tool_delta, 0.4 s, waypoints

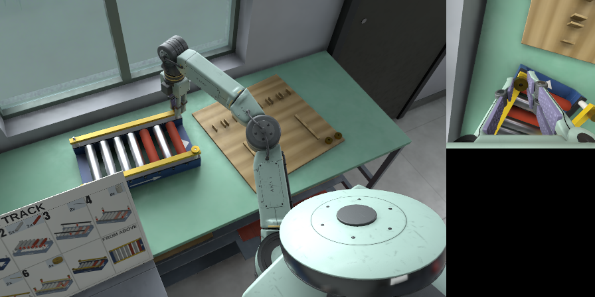R -109 981 868, -1 100 0, 75 0 -66, 24. Base. Camera 1083, 4 81 58, 100 -5 0

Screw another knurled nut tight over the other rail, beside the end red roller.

R500501499499500604490 B500500500
